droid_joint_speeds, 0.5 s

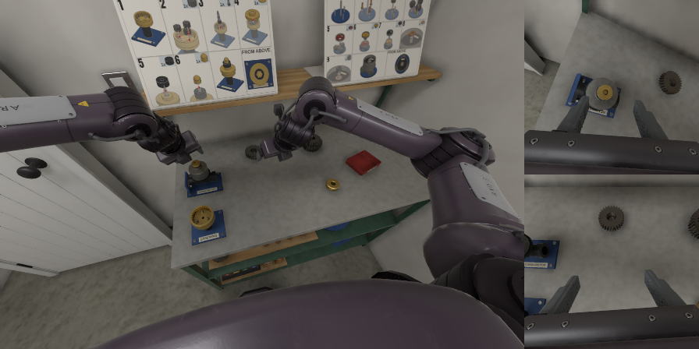R joints 78 46 -69 112 -84 -29 -41, 547 -141 1071, 52 9 -85, 17 -98 0, 92. L joints 120 35 -124 105 -52 -8 -4, 596 134 1070, 52 -8 -85, 25 -94 24, 63. Torso joints 791. Base. Head -12 51. Camera 131 -16 1496, 61 -13 -78, -21 -98 0

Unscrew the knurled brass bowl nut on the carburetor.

[0.00, 0.00, 0.00, 0.00, 0.00, 0.00, 0.00, 0.16, -0.14, -0.21, 0.12, -0.38, -0.30, 0.30, 0.48, 0.61, 0.000, 0.000, 0.000, 0.000, 0.00, 0.00]
